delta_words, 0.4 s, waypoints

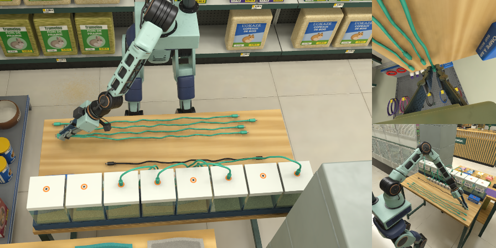R -385 1416 900, -69 72 -7, 8 -2 -100, 12. Camera 2280, 5 82 56, 100 -6 0

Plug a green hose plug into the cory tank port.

R up 58 near 35 tipnear 14 cw 16 tipright 17 close 12
